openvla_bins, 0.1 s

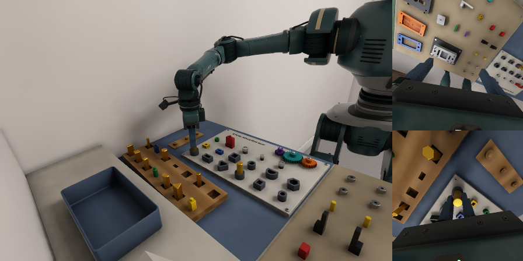R -10 37 735, 8 89 45, -5 -44 89, 20. L 426 -6 272, 8 89 44, -83 -19 53, 110. Base. Camera 420, -8 -89 -44

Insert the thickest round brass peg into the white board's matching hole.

128 130 129 128 128 128 25 128 128 128 128 128 128 255 128 128 128
